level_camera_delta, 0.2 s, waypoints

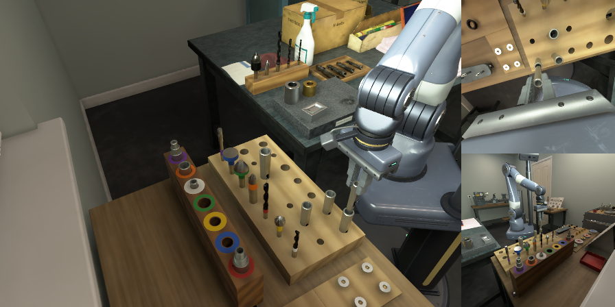R 233 514 451, -1 100 0, -45 0 89, 17. Base. Camera 1506, -4 67 74, 100 6 0

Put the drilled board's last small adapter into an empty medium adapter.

R500514499500499500491 B500500500
